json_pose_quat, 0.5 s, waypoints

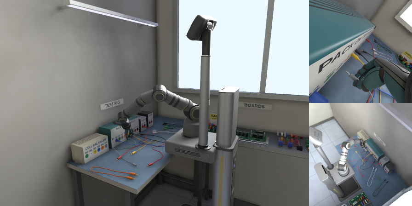R 512 124 52, 14 5 -99, -5 -100 -6, 5, tips 12 30 104, 18 47 106, 4 47 105. Base. Camera -375 1207 625, 50 -83 -22, -86 -51 -2
{"arm": {"position": [0.512, 0.124, 0.052], "rotation": [0.026, -0.997, 0.026, -0.072], "gripper": 0.005, "thumb": [0.012, 0.030, 0.104], "index": [0.018, 0.047, 0.106], "middle": [0.004, 0.047, 0.105]}, "base": [0.000, 0.000, 0.000]}

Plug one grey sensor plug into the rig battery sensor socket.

{"arm": {"position": [0.534, 0.125, 0.052], "rotation": [0.024, -0.997, 0.045, -0.054], "gripper": 0.000, "thumb": [0.014, 0.043, 0.100], "index": [0.017, 0.038, 0.102], "middle": [0.004, 0.044, 0.104]}}
